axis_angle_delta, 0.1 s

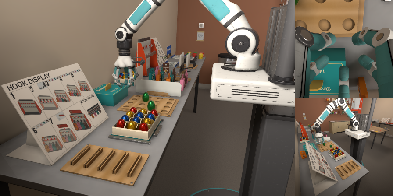R 604 -108 140, -1 0 -100, 84 54 -1, 50, tips 0 -33 147, 31 -10 147, 20 27 146, -19 27 146, -32 -10 147. Base. Camera 170 1031 467, 25 -91 -32, -96 -27 1

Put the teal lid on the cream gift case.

position: 4.6 -3.7 -0.1; rotation: -0.01 -0.02 -1.00 12.2; gripper: 5.0; index: -0.1 0.0 0.0; middle: 0.0 0.0 0.0; ring: 0.0 0.0 0.0; little: 0.0 0.0 0.0
base: 0.0 0.0 0.0
